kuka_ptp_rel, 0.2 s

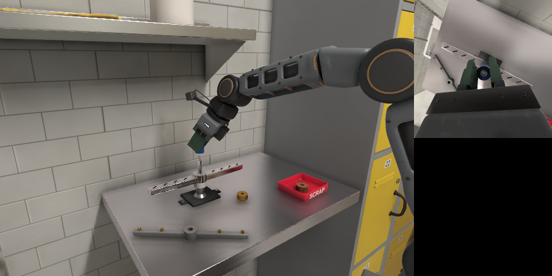R joints 4 16 90 19 42 147, 617 2 171, 55 18 -81, 32 -95 1, 25. Torso joints 347. Base. Camera 128 520 400, 63 -72 -29, -75 -66 -1

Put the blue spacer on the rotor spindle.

PTP_REL {A1 0.07, A2 0.33, A3 1.29, A4 0.65, A5 -1.50, A6 -0.90}
GRIP(0.8)
